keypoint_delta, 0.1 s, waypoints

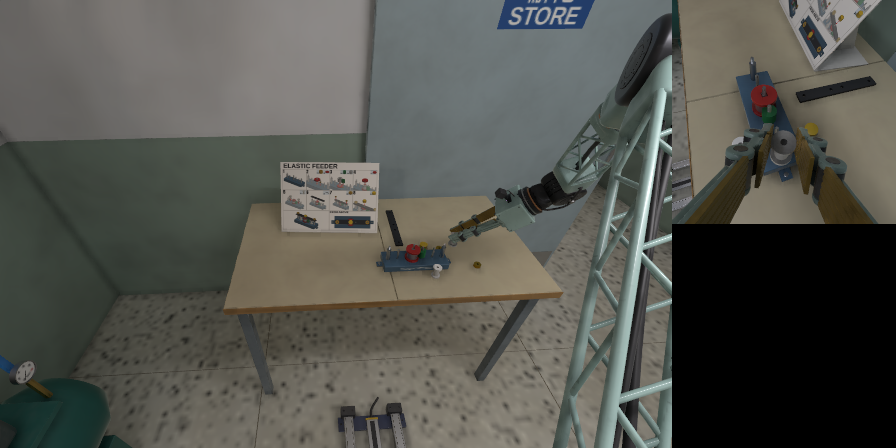R 435 709 820, -62 74 26, 38 0 92, 30. Camera 1670, 0 63 78, 100 0 0

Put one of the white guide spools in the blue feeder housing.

R460504521496497480480498476
